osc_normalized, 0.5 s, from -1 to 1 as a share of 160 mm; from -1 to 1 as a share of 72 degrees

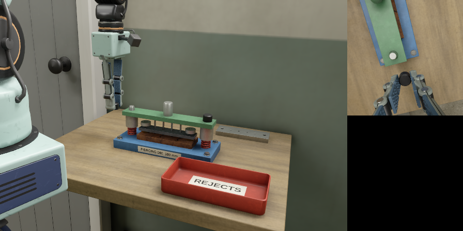R 405 146 120, 0 -1 -100, -95 -32 0, 23. Base. Camera -134 -499 355, 74 59 -31, 63 -77 3

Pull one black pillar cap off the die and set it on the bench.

[-0.096, 0.177, -0.514, 0.000, 0.000, 0.000, 1.00, 0.000, 0.000, 0.000]
